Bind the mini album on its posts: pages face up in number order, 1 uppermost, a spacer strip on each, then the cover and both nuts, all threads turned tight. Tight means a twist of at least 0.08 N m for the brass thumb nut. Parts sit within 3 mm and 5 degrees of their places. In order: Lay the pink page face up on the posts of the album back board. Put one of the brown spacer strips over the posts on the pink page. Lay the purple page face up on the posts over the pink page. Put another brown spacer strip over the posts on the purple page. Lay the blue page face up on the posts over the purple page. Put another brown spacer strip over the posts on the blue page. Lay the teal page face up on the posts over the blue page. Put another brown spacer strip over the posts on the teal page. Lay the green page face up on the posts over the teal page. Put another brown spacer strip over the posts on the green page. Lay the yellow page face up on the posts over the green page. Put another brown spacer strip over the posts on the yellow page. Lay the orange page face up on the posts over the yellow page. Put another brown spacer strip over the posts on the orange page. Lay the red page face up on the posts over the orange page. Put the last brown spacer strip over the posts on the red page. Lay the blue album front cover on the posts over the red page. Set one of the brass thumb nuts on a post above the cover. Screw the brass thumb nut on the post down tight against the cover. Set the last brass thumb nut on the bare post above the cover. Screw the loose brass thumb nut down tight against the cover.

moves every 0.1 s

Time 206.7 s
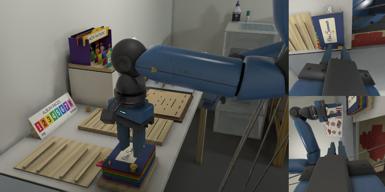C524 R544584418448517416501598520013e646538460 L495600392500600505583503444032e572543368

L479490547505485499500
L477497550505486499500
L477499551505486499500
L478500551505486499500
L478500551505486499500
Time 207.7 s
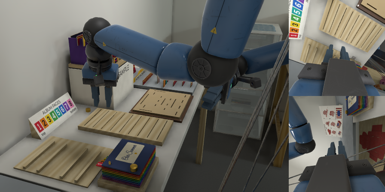C524 R544584419448517416501598520013e646538460 L469597447496598521600505496026e535544386

L477499550505486499500
L477499550505486499500
L476499550505486500500
L476500550504486500500
L477500548504486500500
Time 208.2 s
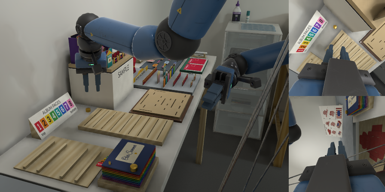C524 R544584419448517416501598520013e646538460 L456597475491596527597502523026e519535404

L480501540504487500500
L485504531504490500500
L489506521503492500500
L493507513502494500500
hold
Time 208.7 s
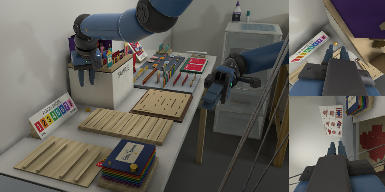C524 R544584419448517416501598520013e646538460 L448600491486594531591500541026e510524417

L499501500
hold
hold
L500501500
R500504500e500505500 L500505500e500505500
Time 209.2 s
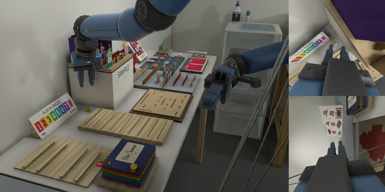C524 R544584419448517416501598520013e646538460 L448600491486594531591500541026e510523417

R500512500e500513500 L500512500e501514500
R500520500e500520500 L500520500e500520500
R500525500e499522500 L500524500e499521501
R500526500e498522500 L500526500e499519501
R500522500e499521500 L500523500e500519501
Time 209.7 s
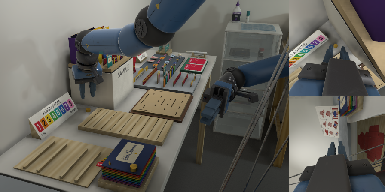C524 R544596419448517416501598519013e645549460 L448613491486594531591500541026e509533418

R500519500e500520500 L500518500e501521499
R501514500e503519499 L500513500e502523498
R501506500e503511499 Le502515498
hold
hold
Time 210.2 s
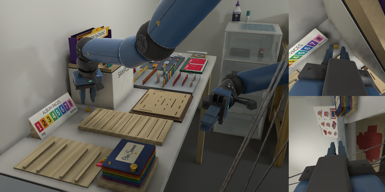C524 R544601419448517416501598520013e646556460 L448617491486594531591500541026e510541417

hold
hold
L499506501
L499513501
L499515501
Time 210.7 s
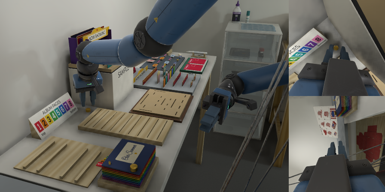C524 R544601419448517416501598520013e646556460 L448621492486594531591500541026e508539419

L499516501501499500500
L499513501
L500511499
hold
hold
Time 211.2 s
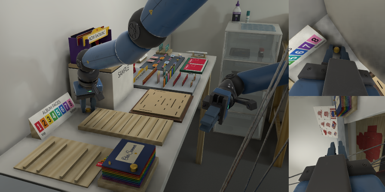C524 R544601419448517416501598520013e646556460 L448627492486594532591500542026e505535422

L500500500
hold
hold
L500499500500500500474
hold
L500500500
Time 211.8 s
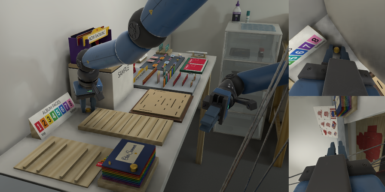C524 R544601419448517416501598520013e646556460 L448627492486594532591500542026e505535422

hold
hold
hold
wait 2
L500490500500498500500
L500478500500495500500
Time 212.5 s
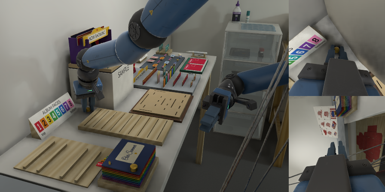C524 R544601419448517416501598520013e646556460 L447625492485594531590500543017e506536421

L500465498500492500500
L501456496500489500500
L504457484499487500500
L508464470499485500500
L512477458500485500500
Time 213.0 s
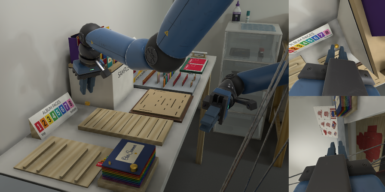C524 R544601419448517416501598520013e646556460 L449604485479594527579500562010e517548411

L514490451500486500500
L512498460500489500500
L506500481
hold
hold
